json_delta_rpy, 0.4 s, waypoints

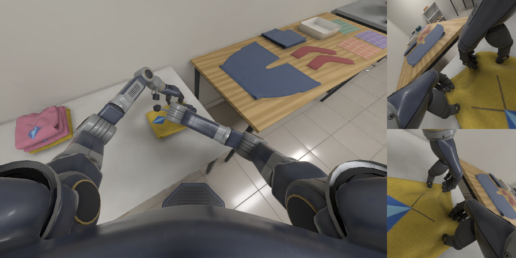R 502 45 822, 0 0 -100, 96 -27 0, 44, tips 15 17 124, 21 76 125, 4 76 125, -13 76 122, -27 78 109. L 611 107 823, 0 0 -100, -29 96 0, 37, tips 14 -21 125, 21 -73 125, 5 -73 125, -12 -73 122, -28 -76 109. Base. Head 0 60. Camera 100 1 1414, 50 0 -87, 0 -100 0

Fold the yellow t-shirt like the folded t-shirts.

{"right": {"position": {"x": -0.2, "y": -0.4, "z": -5.0}, "rotation": {"roll": -0.1, "pitch": 0.1, "yaw": 0.0}, "thumb": {"thumb_x": 0.0, "thumb_y": 0.3, "thumb_z": 0.1}, "index": {"index_x": -0.1, "index_y": 0.6, "index_z": 0.0}, "middle": {"middle_x": 0.0, "middle_y": 0.2, "middle_z": 0.1}, "ring": {"ring_x": 0.0, "ring_y": 0.1, "ring_z": 0.0}, "little": {"little_x": 0.0, "little_y": 0.2, "little_z": 0.0}}, "left": {"position": {"x": 0.3, "y": -0.1, "z": -5.6}, "rotation": {"roll": 0.0, "pitch": 0.1, "yaw": 0.0}, "grip": 0.38, "thumb": {"thumb_x": 1.0, "thumb_y": 0.0, "thumb_z": -1.0}, "middle": {"middle_x": -0.9, "middle_y": 0.1, "middle_z": 0.0}, "ring": {"ring_x": 0.0, "ring_y": -0.2, "ring_z": 0.0}, "little": {"little_x": 0.1, "little_y": -0.2, "little_z": 0.0}}, "base": {"forward": -0.1, "left": 0.2, "turn_left": 0.0}, "head": {"pan": 0.1, "tilt": -0.1}}
